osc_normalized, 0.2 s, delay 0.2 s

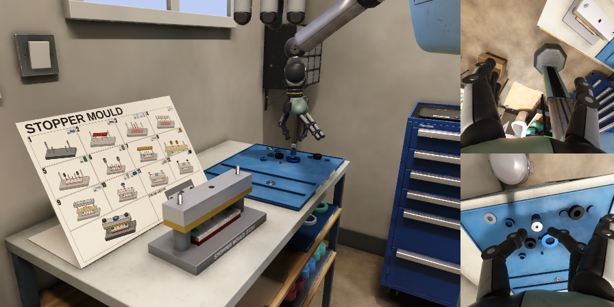R 313 -635 79, -5 2 -100, -89 45 5, 34, tips 0 -26 145, 23 100 131, 0 25 146, -23 103 129. L 372 239 446, 0 0 -100, 0 -100 0, 126, tips 0 76 145, 23 -74 147, 0 -74 147, -23 -74 147. Base. Camera 355 640 418, 15 -94 -31, -99 -15 1

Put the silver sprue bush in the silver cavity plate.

[0.000, 0.000, -0.050, 0.000, 0.000, 0.000, 0.46, 0.000, 0.000, 0.000, 0.000, 0.000, 0.000, 0.000, 0.000, 0.000, 0.000, 0.000, 0.000, 0.002, 0.001, -0.001, 0.000, 0.000, 0.000, -1.00, 0.000, 0.000, 0.000, 0.000, 0.000, 0.000, 0.000, 0.000, 0.000, 0.000, 0.000, 0.000, 0.000, 0.000, 0.000]
